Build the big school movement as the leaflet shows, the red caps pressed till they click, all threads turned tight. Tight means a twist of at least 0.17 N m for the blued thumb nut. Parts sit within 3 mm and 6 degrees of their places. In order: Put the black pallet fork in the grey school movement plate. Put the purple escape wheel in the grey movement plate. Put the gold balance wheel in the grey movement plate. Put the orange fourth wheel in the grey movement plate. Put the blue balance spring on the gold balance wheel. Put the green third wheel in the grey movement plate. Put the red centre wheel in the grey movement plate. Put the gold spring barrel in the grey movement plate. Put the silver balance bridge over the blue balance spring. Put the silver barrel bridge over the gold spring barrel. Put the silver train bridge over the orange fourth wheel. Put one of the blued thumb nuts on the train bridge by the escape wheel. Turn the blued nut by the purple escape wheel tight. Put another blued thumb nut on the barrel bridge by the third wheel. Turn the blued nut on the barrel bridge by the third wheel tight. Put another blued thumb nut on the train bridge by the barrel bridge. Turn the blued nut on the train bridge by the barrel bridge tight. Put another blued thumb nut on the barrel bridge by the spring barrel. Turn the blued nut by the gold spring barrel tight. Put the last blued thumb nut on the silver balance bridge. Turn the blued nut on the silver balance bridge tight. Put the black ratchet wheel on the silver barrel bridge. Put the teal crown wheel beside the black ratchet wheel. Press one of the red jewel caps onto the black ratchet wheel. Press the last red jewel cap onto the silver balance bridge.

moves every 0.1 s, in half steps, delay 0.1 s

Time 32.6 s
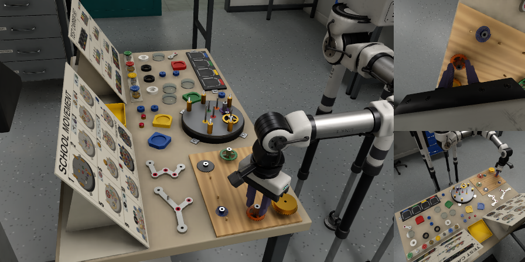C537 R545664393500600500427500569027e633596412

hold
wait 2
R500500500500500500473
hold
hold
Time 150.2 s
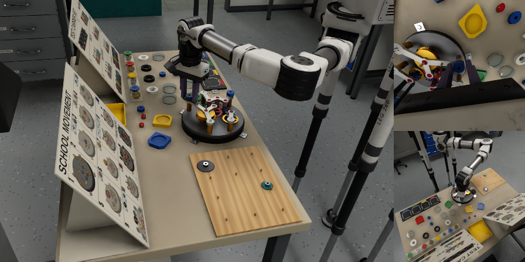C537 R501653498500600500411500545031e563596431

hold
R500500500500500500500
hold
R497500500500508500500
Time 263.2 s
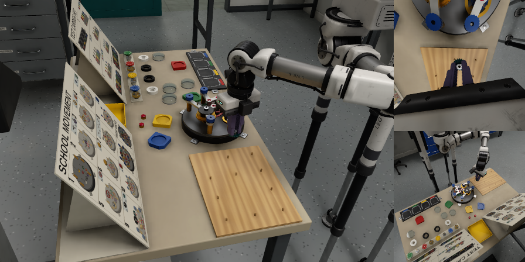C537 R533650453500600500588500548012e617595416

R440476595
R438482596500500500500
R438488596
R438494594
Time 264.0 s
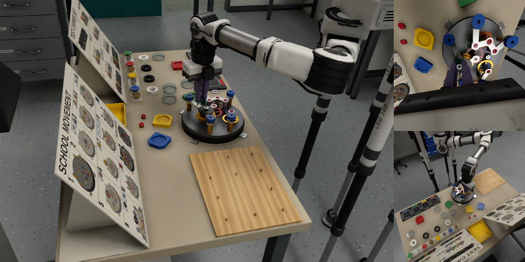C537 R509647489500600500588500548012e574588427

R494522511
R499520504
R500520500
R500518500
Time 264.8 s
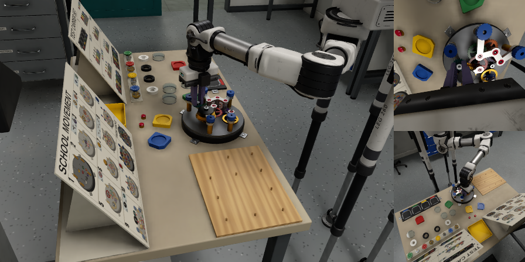C537 R508653490500600500588500548012e573591427

R500502500500500500510
R500502500500500500508
hold
hold
R498498499500500500508
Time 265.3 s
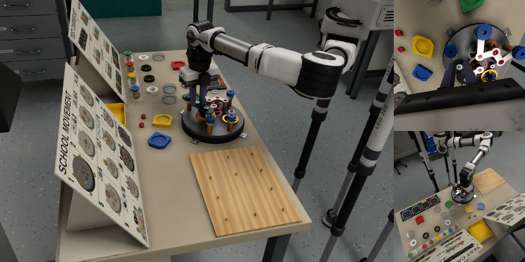C537 R508653490500600500588500548020e573591427

R497482498500498500500
R490466497500496500500
R469466494500486500500
R443482492500474500500
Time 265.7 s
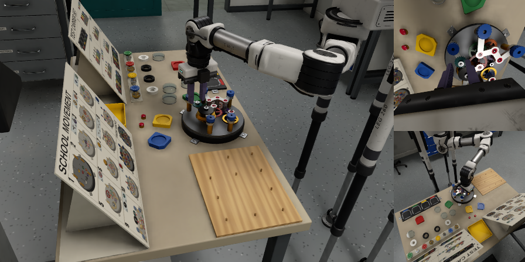C537 R507649490500600500587500550029e573589427

R419506488498454499500
R403526486498436499500
R397542484500420500500
R395554482499414502500
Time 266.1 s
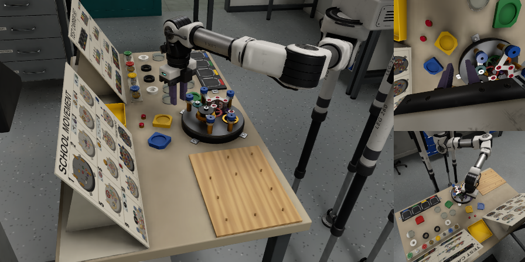C537 R490651487501600500565499576029e564589432

R397558484499416502500
R398556485499424502500
R414548487499440502500
R433538489499460502500
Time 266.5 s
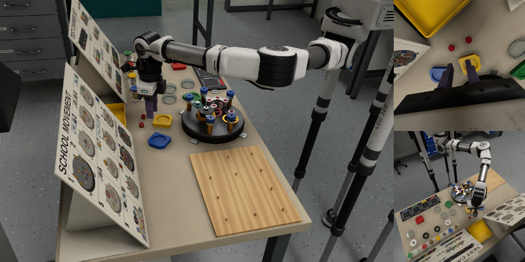C537 R470662483501600501515499599029e552594441

R462522494498480503500
hold
hold
hold
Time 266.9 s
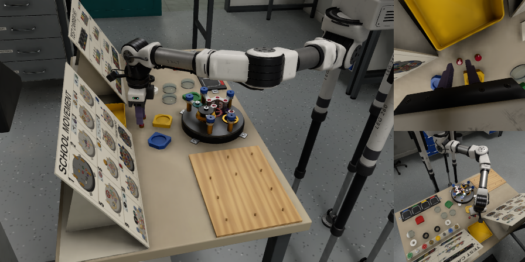C537 R464666482500600500502500600029e546598447

hold
R500508500
R500518500
R500526500
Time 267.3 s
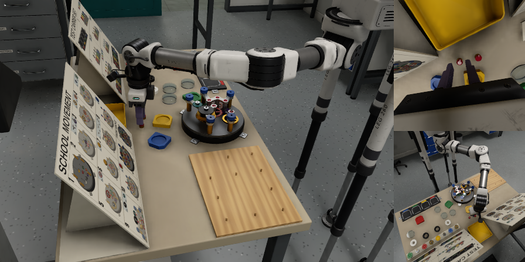C537 R464666482500600499502501600029e546598447

R500528500
R500522500
R500514500
hold
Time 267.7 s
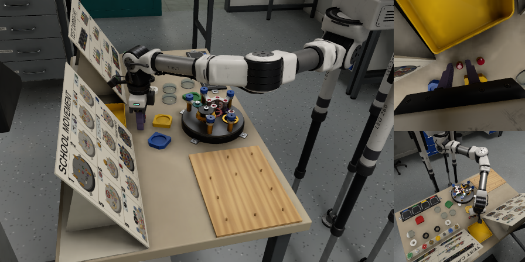C537 R464671482500600500502500600029e546600447

hold
R500500500502500501471
hold
hold
hold
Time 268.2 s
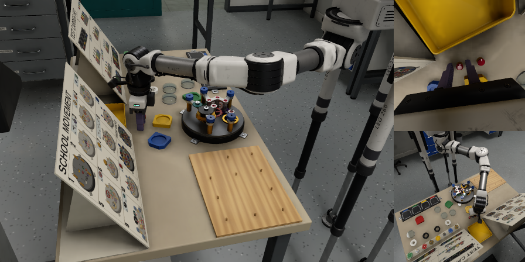C537 R464672482499600500502500600029e546601446

hold
hold
R500498500
R500490500
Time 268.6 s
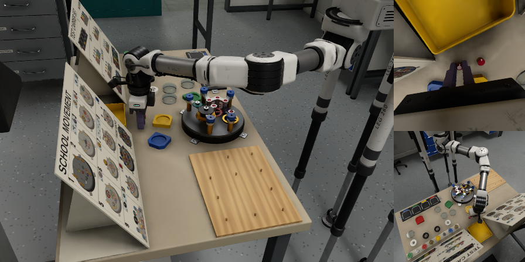C537 R464672482499600500502500600015e546601446

R500478500
R500464500
R500458500
R499472502
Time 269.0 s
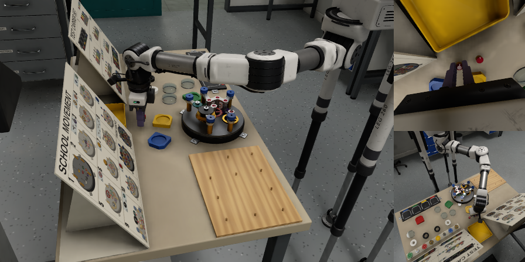C537 R464668482499600500502500600015e546599446

R500488500500500497500
hold
R500500500
hold
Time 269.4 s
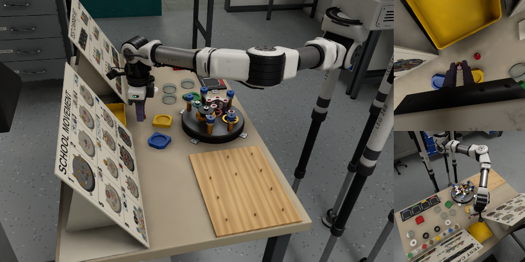C537 R464664482501600500502500600015e546597447

R518494499
R550482498
R582466498
R602458498
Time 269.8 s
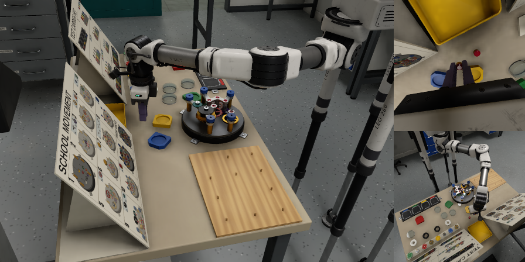C537 R468663482500600500502500600015e549595444

R611454500e578466441
R614456499501500498500
R614456499
R612456498
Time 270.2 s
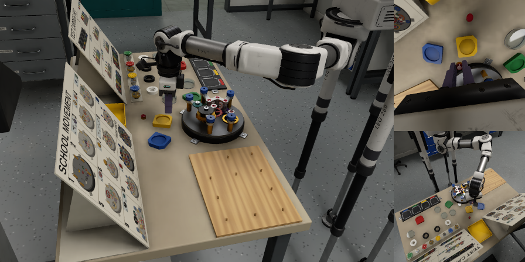C537 R489654482499600500502500600015e564588433

R604460499
R587472499
R564486499
R541500499
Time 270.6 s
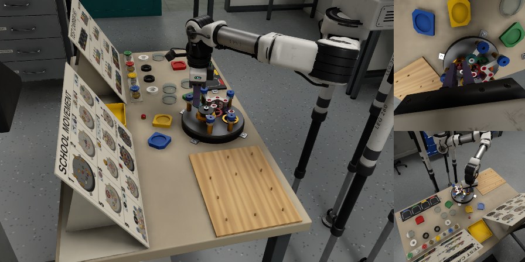C537 R509647482499600500502500600015e580582426

R523506500
R510506500
hold
hold
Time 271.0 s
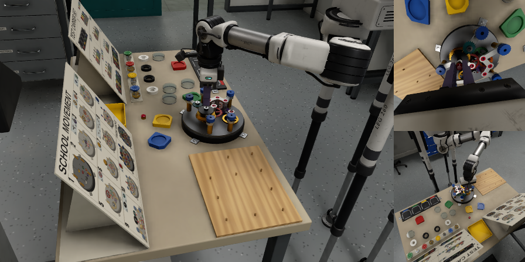C537 R515647482500600500502500600015e584581424

R502504501
R500508503
R500510503
R500508500
R501510498
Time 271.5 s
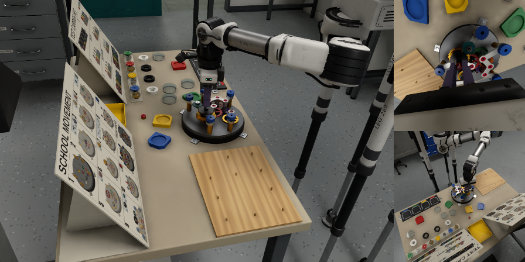C537 R515649483500600500502500600015e584582424

R500512500
R500514500
R500514500
R500512500
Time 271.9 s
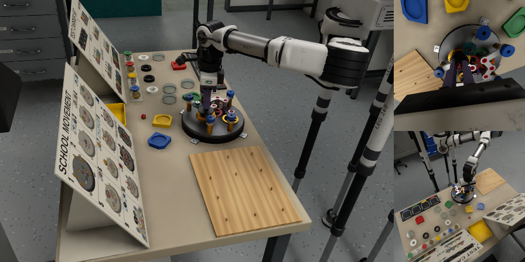C537 R515650482500600500502500600015e583583424

R500514500
R502514501
R502512501501500498500
R502506501
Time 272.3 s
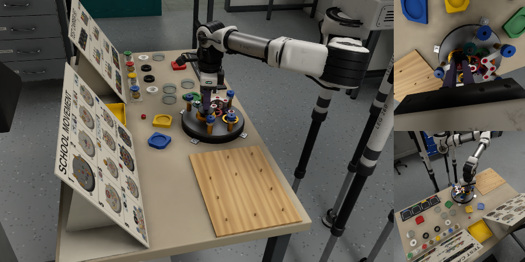C537 R515651482499600500502500600015e583583424

R502498501
R502496501
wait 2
R502498501
R502500501500500500510
R502500501500500500508
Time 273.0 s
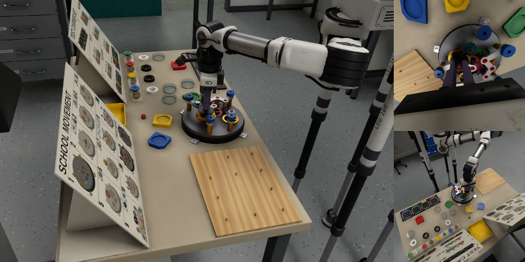C537 R515651482500600500502500600015e583583424

hold
hold
R498498499501500498504
R497484500
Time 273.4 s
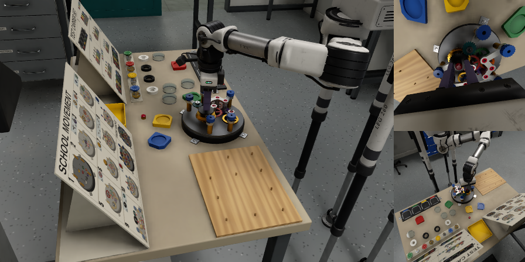C537 R515651482500600500502500600025e583583424

R490468503500500500500
R474468508
R453482512
R427506517500504500500
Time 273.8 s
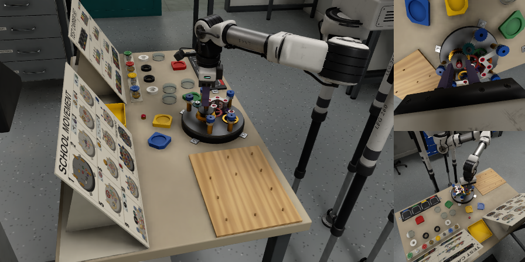C537 R512645483500600500502500600029e580581426

R409524521
R401540524500506500500
R401546524499506502500
R401550524499506502500
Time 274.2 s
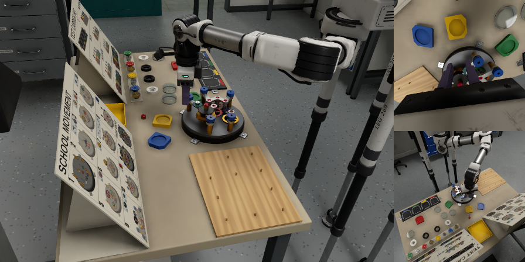C537 R496649487501600500505500600029e568584432

R401550524499506502500
R401550524500506503500
R405548522500506503500
R420540519
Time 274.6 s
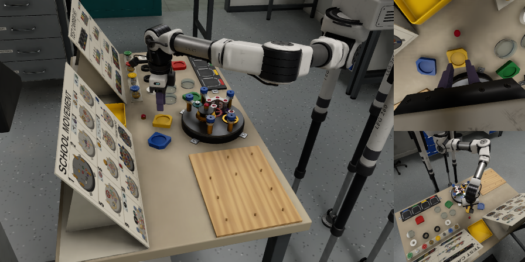C537 R477659491501600500509500600029e552592442

R439532514499502502500
R464516508
hold
hold
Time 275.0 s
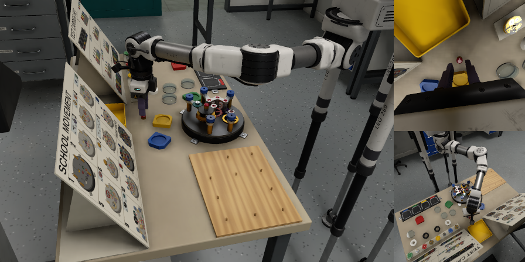C537 R464666494500600500511500599029e542598451

R501500498
hold
R500506500
R500514500
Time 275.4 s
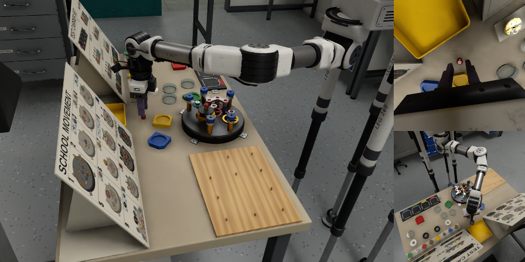C537 R464666494500600500511500599029e543598451

R502522501
R500528500
R499524502
R499518502
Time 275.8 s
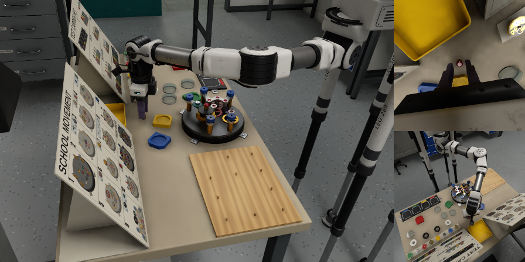C537 R464669494500600500510500599029e542599451

R500508500
hold
hold
R500500500500500500471
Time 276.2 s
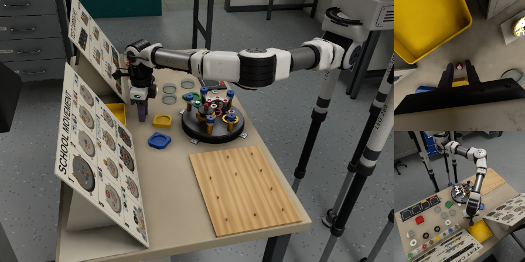C537 R464672494500600500510500599029e542601451

hold
hold
hold
hold
hold
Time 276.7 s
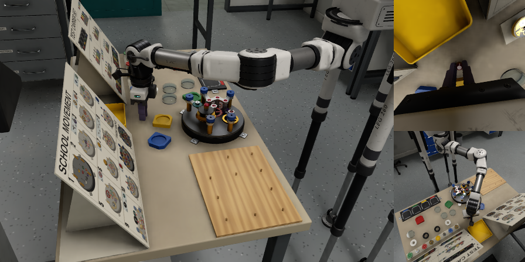C537 R464672494500600500510500599015e542601451

R500494500
R500484500
R500470500
R500460500
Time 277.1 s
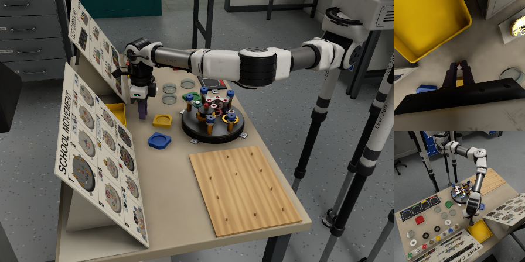C537 R464670494500600500510500599014e542600451

R500464500
R500480500
hold
hold
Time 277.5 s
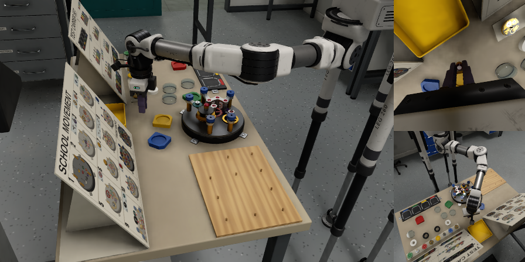C537 R464664494500600500510500599014e543597451

R529486495
R561470489
R589454483
R599448483501500498500
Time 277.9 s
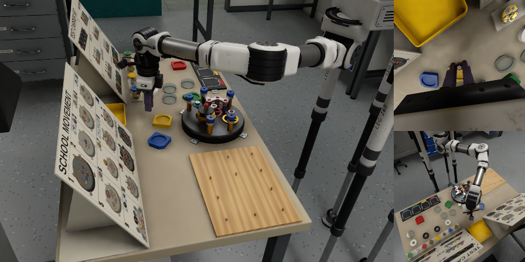C537 R471660493499600500510500599014e547594447

R605448482e574466440
R606448483
R607454482
R610460481
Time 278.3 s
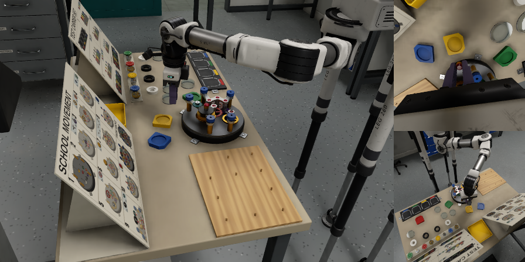C537 R494649489499600500510500599014e565585433

R614470479
R616478481
R614494479
R610508481
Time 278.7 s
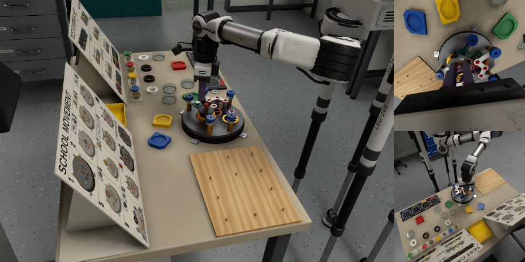C537 R517645485499600500510500599014e584580425

R596518483
R578518487501500498500
R555520491
R534518496
